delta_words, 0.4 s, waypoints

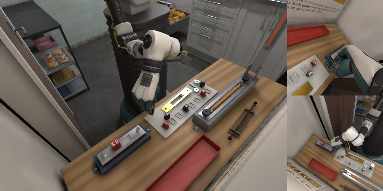R -8 445 349, 2 100 -2, -43 -1 -90, 4, tips 15 31 124, 16 57 125, 7 44 68, -10 40 60, -21 39 54. Base. Camera 551, -6 73 68, 100 8 0

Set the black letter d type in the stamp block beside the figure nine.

R left 66 up 8 near 56 tipnear 8 ccw 37 tipright 2 close 4t501513496i502487495m500500496r500501497l500501498 B500500500
